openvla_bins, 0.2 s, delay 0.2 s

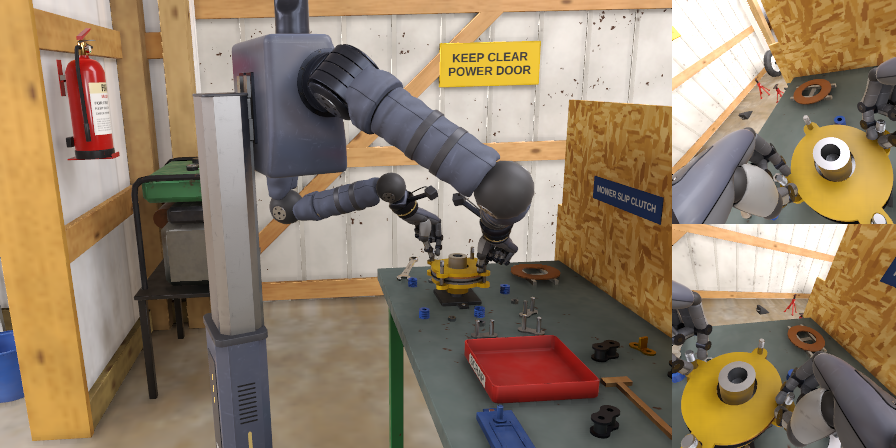R 355 106 1429, -24 83 50, 66 -24 71, 0, tips 12 38 121, 18 53 121, 7 44 65, -10 42 58, -22 41 53. L 254 74 1515, 20 97 14, -66 24 -71, 2, tips 16 -35 124, 16 -61 125, 7 -43 68, -10 -40 61, -22 -41 54. Base. Camera 553, -3 -97 -24

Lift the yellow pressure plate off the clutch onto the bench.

129 127 128 128 128 128 83 128 129 128 127 129 128 128 128 128 128 128 128 128 127 129 128 127 128 128 128 128 68 128 128 128 128 128 128 128 129 129 128 128 128 128 127 129 128 128 128
